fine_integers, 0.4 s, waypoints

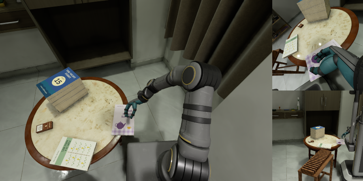R 335 179 565, -84 32 -44, 53 66 -53, 26, tips 13 20 105, 20 58 105, 5 59 105. Base. Camera 14 155 1230, 60 -3 -80, -5 -100 0
33469,17944,56512,-9707,-17882,1680,2588,1288,1999,10457,1991,5832,10515,510,5863,10505,0,0,0

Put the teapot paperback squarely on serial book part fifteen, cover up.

34048,16108,56782,-13372,-12693,1099,2596,1300,1965,10463,1965,5852,10590,586,5839,10567,10,-5,-1
